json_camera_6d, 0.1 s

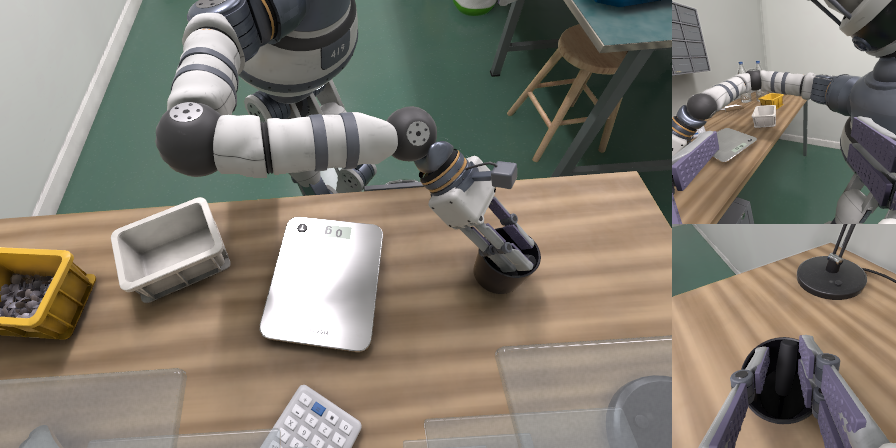R 258 36 569, 71 66 25, -53 73 -43, 30. L 220 -385 629, -91 40 -12, -40 -73 55, 120. Camera 978, -6 -54 -84
{"right": {"position": [0.258, 0.036, 0.569], "rotation": [0.466, -0.177, -0.867, -0.528, 0.731, -0.433], "gripper": 0.030}, "left": {"position": [0.220, -0.385, 0.629], "rotation": [-0.138, -0.546, -0.826, -0.397, -0.734, 0.551], "gripper": 0.120}}

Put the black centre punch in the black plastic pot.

{"right": {"position": [0.258, 0.036, 0.569], "rotation": [0.466, -0.176, -0.867, -0.528, 0.731, -0.432], "gripper": 0.030}, "left": {"position": [0.220, -0.385, 0.629], "rotation": [-0.138, -0.546, -0.826, -0.397, -0.734, 0.551], "gripper": 0.120}}
